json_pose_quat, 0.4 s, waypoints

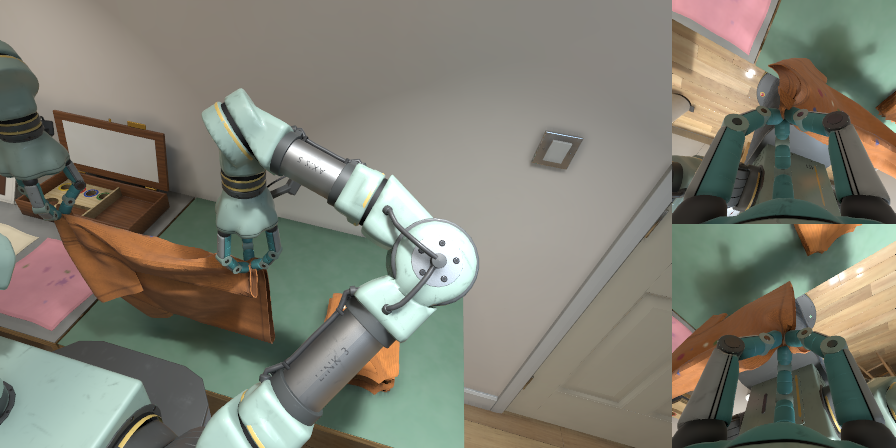R 338 -158 358, 1 0 -100, -87 -50 -1, 4, tips 0 -10 143, 8 4 143, -9 6 143. L 340 205 358, 0 0 -100, 87 -50 0, 0, tips 0 9 143, 6 -6 143, -5 -5 142. Base. Camera -70 -363 819, 76 13 -63, 25 -96 10
{"right": {"position": [0.338, -0.158, 0.358], "rotation": [0.002, -0.865, 0.502, -0.003], "gripper": 0.004, "thumb": [0.000, -0.010, 0.143], "index": [0.008, 0.004, 0.143], "middle": [-0.009, 0.006, 0.143]}, "left": {"position": [0.340, 0.205, 0.358], "rotation": [0.001, 0.866, 0.499, -0.001], "gripper": 0.000, "thumb": [0.000, 0.009, 0.143], "index": [0.006, -0.006, 0.143], "middle": [-0.005, -0.005, 0.142]}, "base": [0.000, 0.000, 0.000]}

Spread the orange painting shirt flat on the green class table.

{"right": {"position": [0.321, -0.158, 0.360], "rotation": [0.001, -0.865, 0.501, -0.002], "gripper": 0.010, "thumb": [0.000, 0.007, 0.133], "index": [-0.014, -0.008, 0.126], "middle": [0.014, -0.008, 0.126]}, "left": {"position": [0.323, 0.205, 0.360], "rotation": [0.000, 0.866, 0.499, -0.002], "gripper": 0.013, "thumb": [0.000, -0.009, 0.132], "index": [-0.015, 0.009, 0.126], "middle": [0.015, 0.009, 0.125]}}
